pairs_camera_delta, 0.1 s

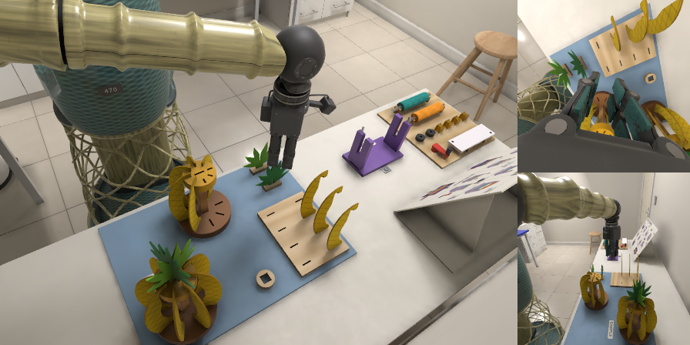R 47 -38 744, -6 64 76, -16 75 -64, 25. Camera 760, 5 -64 -76

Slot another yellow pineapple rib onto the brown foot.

position x=+36 y=+17 z=+0 rotation rx=+0.8 ry=-13.0 rz=-16.5
